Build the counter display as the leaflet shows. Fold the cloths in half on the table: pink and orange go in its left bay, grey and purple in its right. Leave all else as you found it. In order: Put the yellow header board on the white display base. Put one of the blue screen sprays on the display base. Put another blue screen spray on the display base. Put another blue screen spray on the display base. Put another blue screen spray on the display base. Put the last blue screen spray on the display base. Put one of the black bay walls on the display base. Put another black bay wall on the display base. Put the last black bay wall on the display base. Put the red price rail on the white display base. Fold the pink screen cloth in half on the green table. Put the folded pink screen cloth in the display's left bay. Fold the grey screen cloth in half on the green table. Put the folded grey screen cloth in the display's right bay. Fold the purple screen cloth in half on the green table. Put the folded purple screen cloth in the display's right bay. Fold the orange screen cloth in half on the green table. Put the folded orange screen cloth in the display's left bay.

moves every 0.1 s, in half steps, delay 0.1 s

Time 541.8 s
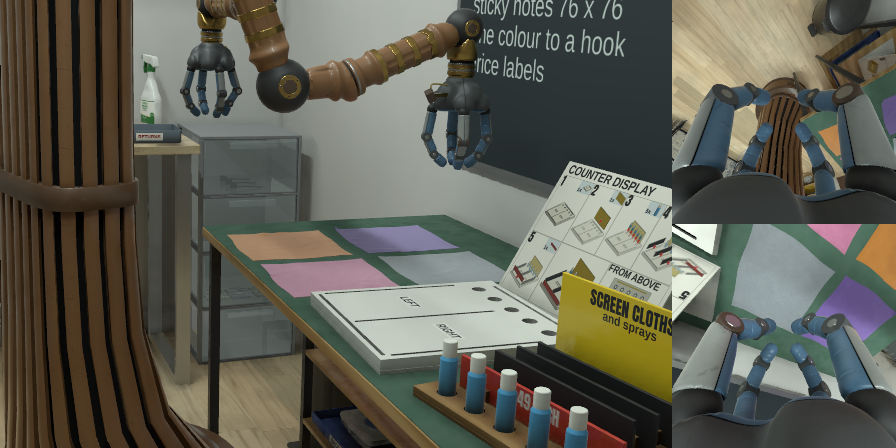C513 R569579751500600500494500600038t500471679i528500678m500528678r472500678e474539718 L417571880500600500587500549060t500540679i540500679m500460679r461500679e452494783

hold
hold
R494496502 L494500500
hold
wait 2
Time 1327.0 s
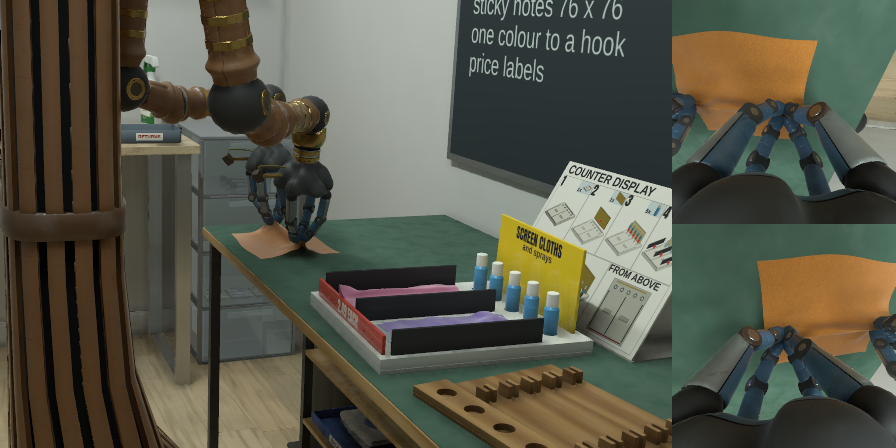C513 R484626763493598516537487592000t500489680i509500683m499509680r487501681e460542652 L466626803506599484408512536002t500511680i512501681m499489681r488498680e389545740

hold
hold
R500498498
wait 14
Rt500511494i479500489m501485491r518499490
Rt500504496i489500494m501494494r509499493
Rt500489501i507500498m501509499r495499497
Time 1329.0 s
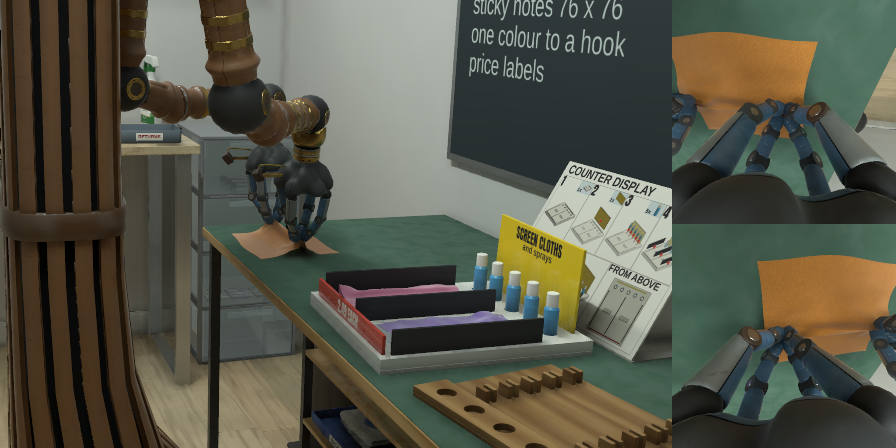C513 R484626763493598516537488592000t500489680i509500683m499509680r487501681e460542652 L466626803506599484408512536002t500511680i512501681m499489681r488498680e389545740

Rt500486500i516500498m501516499r487499499
Rt500485501i515500498r487499500
Rt500493499i512501498r491500501
Rt500498499
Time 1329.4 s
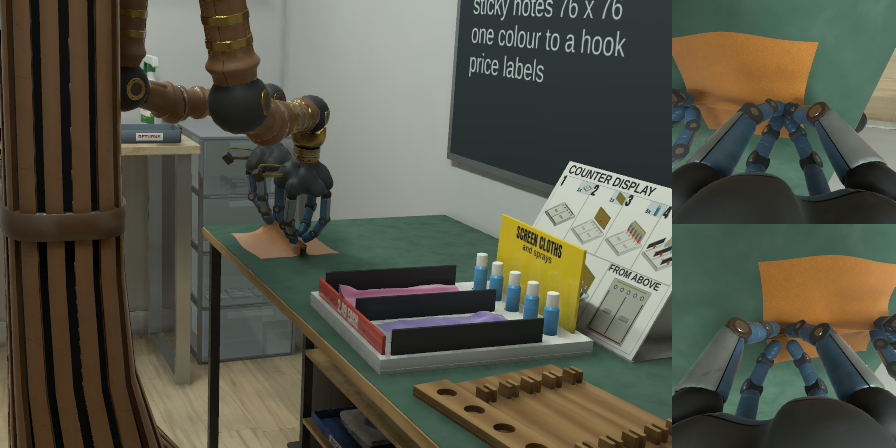C513 R484626763493598516537488592025t500476680i520500681m500521678r478500679e460542652 L466626803506599484408512536002t500511680i512501681m499489681r488498680e389545740

Rt500501499r499500500
hold
R498500500
R498502502
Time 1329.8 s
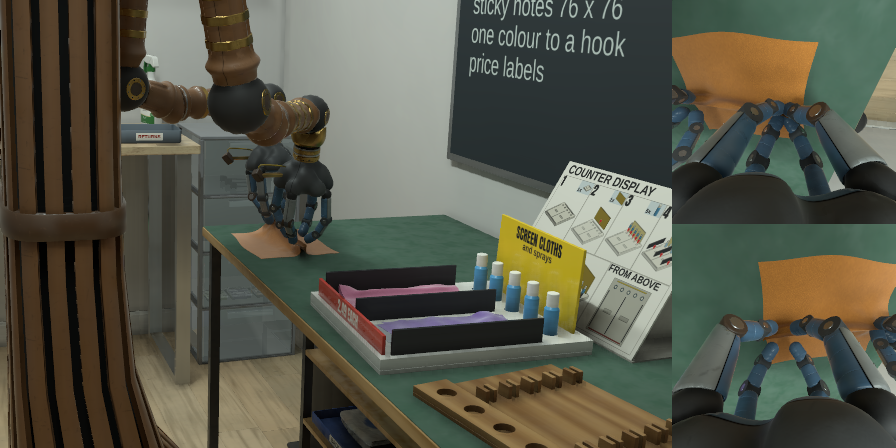C513 R484626763493598516537488592031t500474679i525500679m500525679r474500679e460542652 L466626803506599484408512536002t500511680i512501681m499489681r488498680e389545740

R496504502
R496504502
R498506504
R498508506
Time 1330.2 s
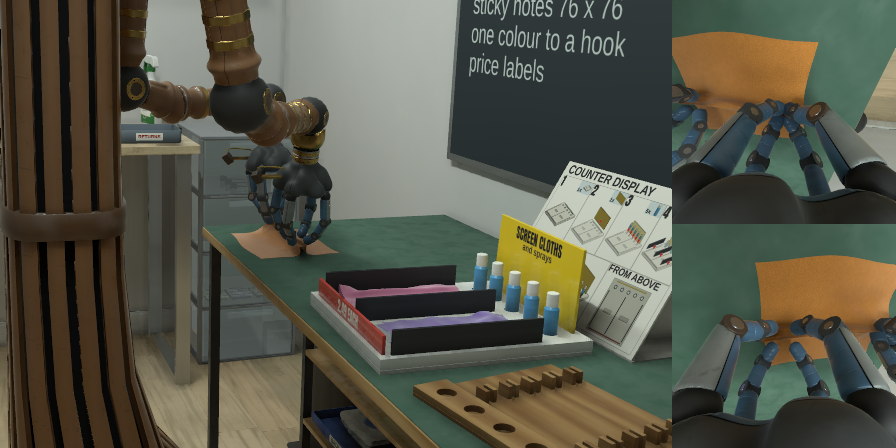C513 R483628764493598516537488592031t500474679i525500679m500525679r474500679e461542653 L466626803506599484408512536002t500511680i512501681m499489681r488498680e389545740

R496510506
R496510504
R498510502
R498510500
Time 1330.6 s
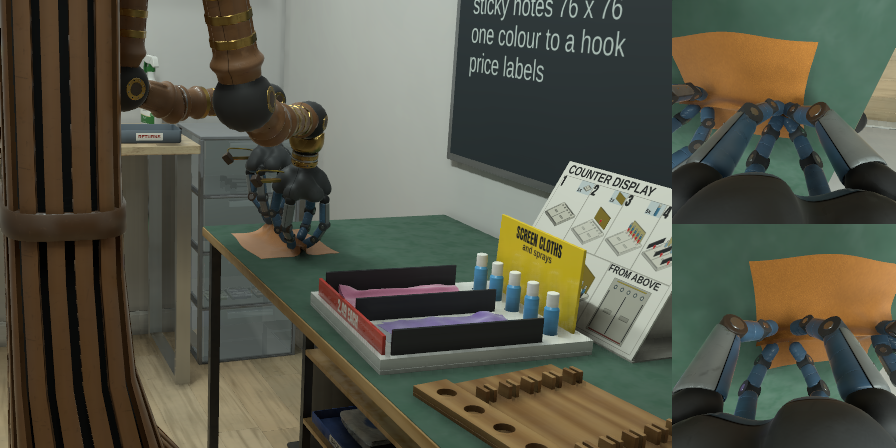C513 R483630765493598516537488592031t500474679i525500679m500525679r474500679e461542654 L466626804506599484408512536002t500511680i512501681m499489681r488498680e389545740

R498506498
R498502498
hold
hold
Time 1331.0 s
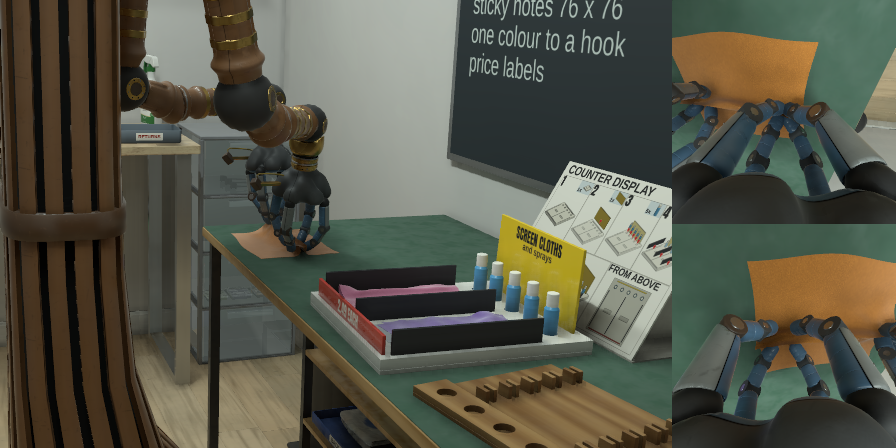C513 R483632765493598516537488592031t500474679i525500679m500525679r474500679e462541655 L466626803506599484408512536002t500511680i512501681m499489681r488498680e389545740

R500502496t500501500i498500500r501500500
R502504494t500505500i494500500m500496500r505500500
R503504492
Rt500505500i494500499m500495500r505500500
R500502494t500505500i494500499m500495500r505500500
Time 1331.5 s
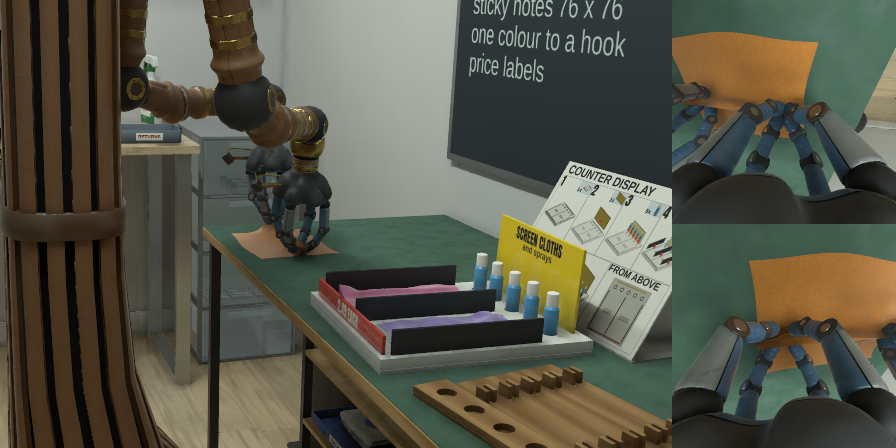C513 R483633765493598516537488592025t500478679i521500680m500523679r478500679e462542655 L466626803506599484408512536002t500511680i512501681m499489681r488498680e389545740

R500500494t500505500i494500500m500495500r505500500
R500500494t500505500i495500500m500495500r506500500
R502498494t500505500i495500500m500495500r506500499
Rt500505500i494500500m500495500r507500500
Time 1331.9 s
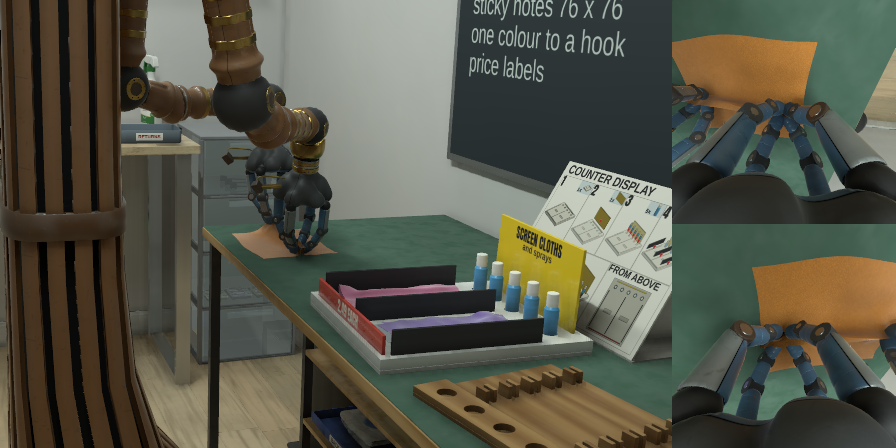C513 R483633764493598516537488592013t500484679i515500679m500517679r483500680e461542654 L466626803506599484408512536002t500511680i512501681m499489681r488498680e389545740

Rt500505499i494500499m500494499r506500499
R498500498t500506499i492500498m500493499r507499499
Rt500507499i491500500m500492499r509499499
Rt500507499i490500500m500497498r504498498
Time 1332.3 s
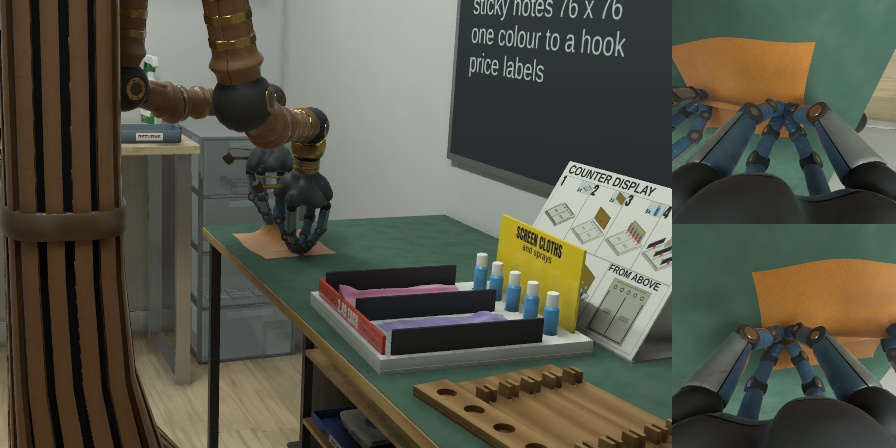C513 R484633764493598516538487592007t500487680i512500681m500515680r486502681e461542654 L466626803506599484408512536002t500511680i512501681m500489681r488498680e389545740

Rt500505498i489501498m501494497r507498497
Rt500513492i479500490m501481490r519498489
Rt500520488i469501481m501470483r530497482
Rt500525484i461501474m502463476r537497475
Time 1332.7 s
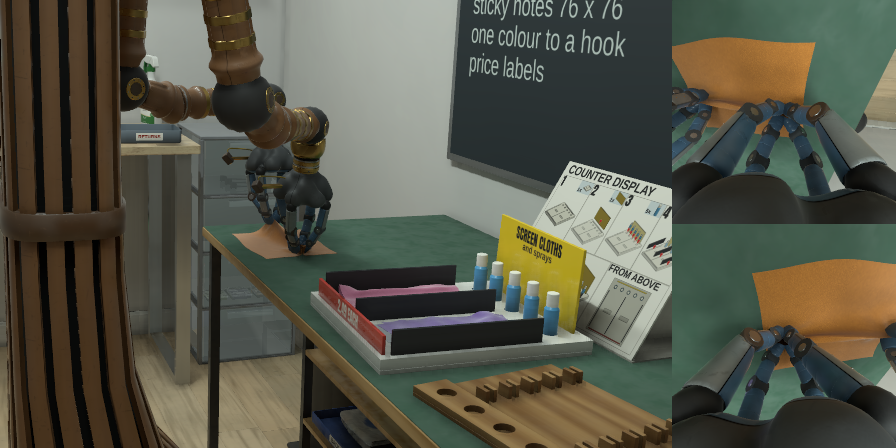C513 R484633764493598516538488592006t500489681i509499683m498515681r487503681e461542654 L466626803506599484408512536002t500511680i512501681m500489681r488498680e389545740

Lt500487492i479499487m500522486r521502488
Ri462501475 Lt500485491i476499485m500525484r524502486
Lt500483489i473499482m500528481r527502483
Lt500481488i470499480m500531479r530502481
Lt500479486i468499477m500533476r532502478
Lt500479486i467499476m500534475r533503477
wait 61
R500490496 L500492498500498500500
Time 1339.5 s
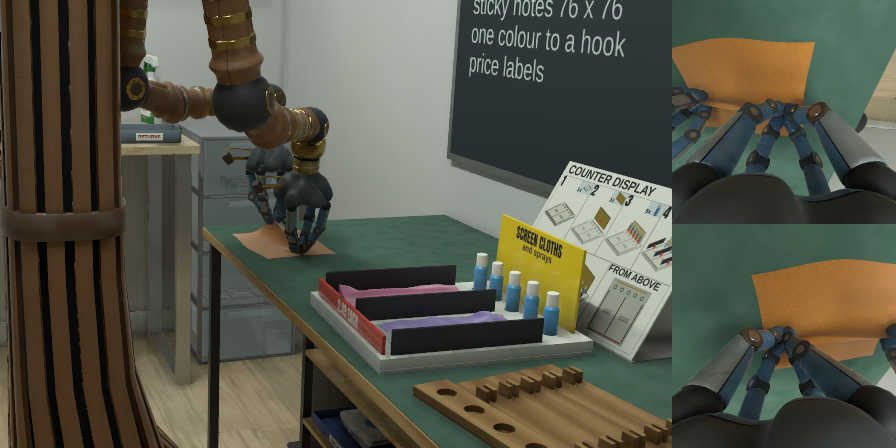C513 R484633764493598516537487592005t500489681i508499683m497514681r488503681e461542654 L466626803506599484408512536001t500510679i512501681m500490681r488497680e389545740

R500478496500498500500 L500486498
R502468496 L500478498
R502464494t500523486i465501478m503467478r533497478 L502470498
R505456492500502500500t500521487i468501480m503470480r530497480 L506464496500502500500t500481488i470499479m500531478r531503480
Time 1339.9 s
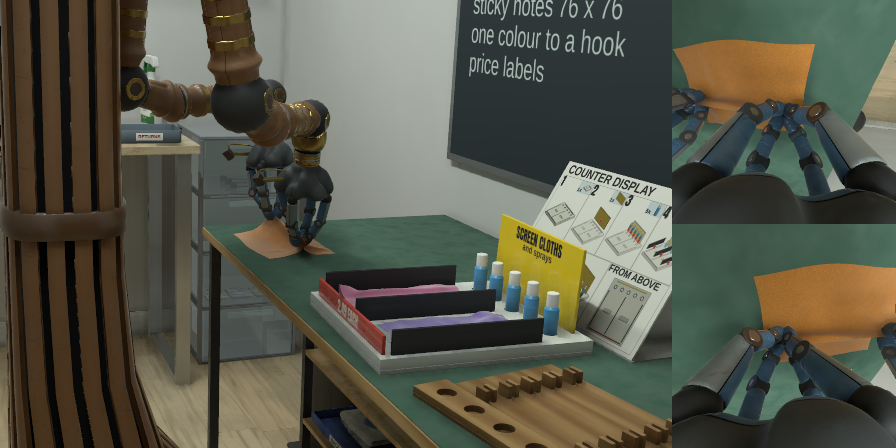C513 R484628764493598517537487592005t500489681i508499683m497514681r488503681e461542653 L466623803507599484407512535001t500510679i512501681m500490681r488497680e389545740

R505450490500504500500t500523486i465501478m503467478r533497478 L508458495500504500500t500479486i467499476m500534475r533503477
R505446488498508500500t500525484i462501475m503464475r536497475 L517452493500508500500
R505442484498512500500i462501475 L523450492502512500500
R505444480498516500500i463501475 L529454490502516500500
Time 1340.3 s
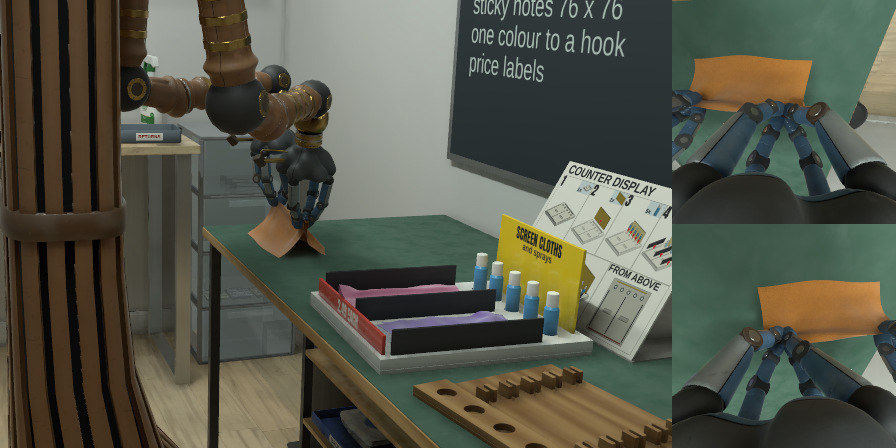C513 R485616762494598517541487590005t500489681i508499683m497514681r488503681e459543651 L469613802506599484409512540001t500510679i512501681m500490681r488497680e389545741

R504452478496518500500i463501475 L531458488502518500500
R500464478496520500500i463501475 L531468488502520502500
R500476480498520500500i463501475 L531476488500520502500
R499484482498520500500i463501475 L531484486500520500500
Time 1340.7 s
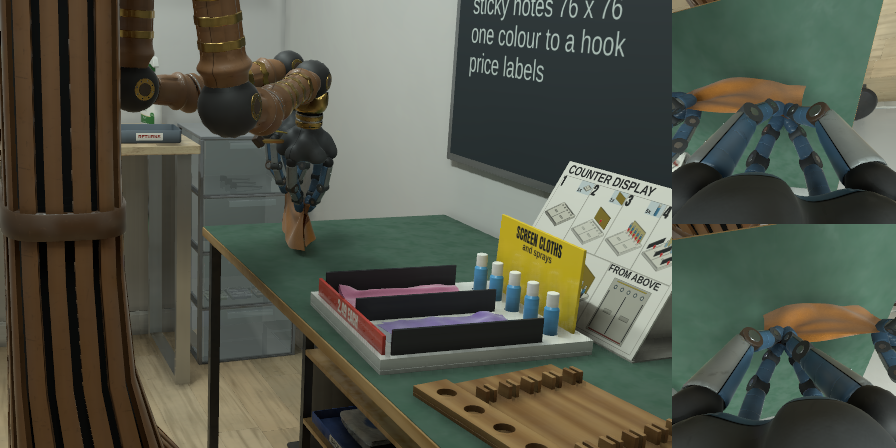C513 R486607758496599516553489584005t500489681i508499683m497514681r488503681e456544648 L476606800503599485415511552001t500510679i512501681m500490681r488497680e394545743

R499488482498518500500t500520488i471501482m503472482r528497482 L529488488500520500500
R499494488500512500500t500514492i480501489m503480488r520497488 L517492493t500481489i470498480m500531479r530503481
R498498494 Lt500483490i473498482m500528481r527503483
R498498498 Lt500482488i471498480m500530479r529503481
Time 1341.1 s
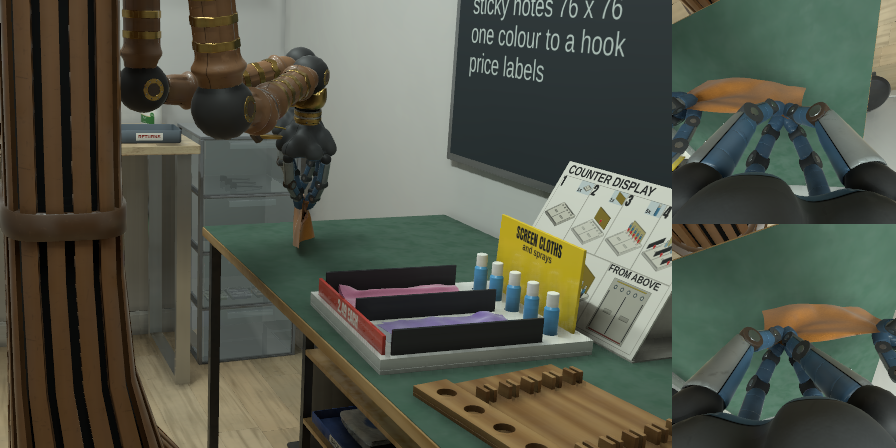C513 R486605755498599516563489577006t500489681i508500683m497514682r487503682e453544646 L481604798501599485422511561000t500510679i512501681m500490681r488497680e398546745

Lt500483489i473499482m500528481r527503482
L498498498t500489494i481499489m500520488r519503489
Lt500490494i482499490m500519489r518503490
hold
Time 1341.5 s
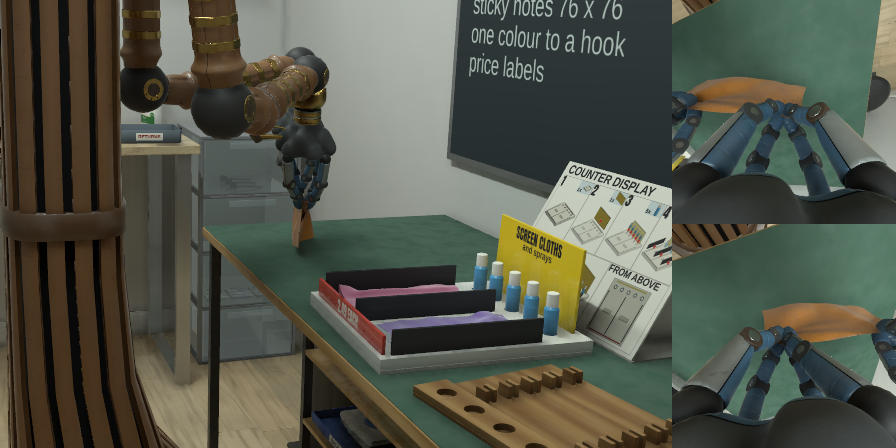C513 R486605755498599516562489577006t500489681i508500683m497515682r487503682e453544646 L481604798501599484421511561001t500510679i512502681m500489681r488497680e398546745

hold
hold
hold
hold
